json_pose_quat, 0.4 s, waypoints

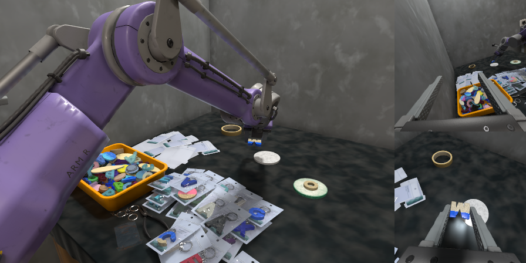R 597 -647 80, 64 -14 -76, -27 -96 -5, 43. L 428 13 323, 66 -75 -8, -75 -63 -21, 80. Camera -191 -403 451, 92 -6 -38, -8 -100 -4
{"right": {"position": [0.597, -0.647, 0.080], "rotation": [0.024, 0.928, -0.138, 0.346], "gripper": 0.043}, "left": {"position": [0.428, 0.013, 0.323], "rotation": [0.213, 0.634, -0.373, 0.643], "gripper": 0.080}}

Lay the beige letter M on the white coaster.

{"right": {"position": [0.595, -0.691, 0.037], "rotation": [0.048, 0.921, -0.193, 0.334], "gripper": 0.039}, "left": {"position": [0.428, 0.012, 0.323]}}
